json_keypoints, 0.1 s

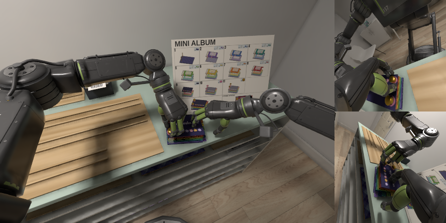R 439 -98 850, 7 26 -96, 18 95 27, 67, tips 15 6 124, 23 88 125, 6 88 125, -10 40 66, -21 39 59. L 407 28 868, -4 -4 -100, 76 65 -6, 25, tips 14 -26 124, 23 -66 125, 6 -67 125, -10 -42 58, -22 -41 52. Base. Head 6 46. Camera 99 7 1269, 70 7 -72, 10 -100 0
{"right": {"points": [430.8, -129.2, 965.3, 431.5, -139.4, 838.1, 447.0, -57.0, 861.3], "thumb": [15.2, 5.8, 124.4], "index": [23.3, 87.8, 124.9], "middle": [6.2, 87.7, 125.3], "ring": [-9.7, 40.1, 65.7], "little": [-21.1, 38.8, 59.5]}, "left": {"points": [412.3, 32.6, 987.8, 424.3, 42.5, 866.7, 390.0, 12.9, 869.4], "thumb": [14.1, -26.0, 124.4], "index": [23.4, -66.3, 125.1], "middle": [6.1, -66.6, 125.0], "ring": [-9.9, -41.8, 57.8], "little": [-22.0, -41.3, 52.4]}, "base": [0.0, 0.0, 0.000], "head": [0.100, 0.798]}

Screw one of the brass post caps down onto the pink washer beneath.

{"right": {"points": [431.7, -125.3, 948.3, 428.6, -141.0, 822.1, 444.0, -60.1, 839.8], "thumb": [15.2, 5.8, 124.5], "index": [23.3, 87.9, 124.9], "middle": [5.3, 81.4, 128.3], "ring": [-9.8, 40.3, 65.5], "little": [-20.8, 38.8, 59.5]}, "left": {"points": [410.6, 34.8, 987.3, 416.3, 48.8, 866.1, 397.9, 6.9, 869.1], "thumb": [15.0, -25.9, 124.5], "index": [23.4, -66.6, 125.1], "middle": [6.0, -66.9, 125.0], "ring": [-9.9, -40.8, 64.8], "little": [-22.0, -40.3, 55.4]}, "base": [0.0, -0.1, 0.000]}
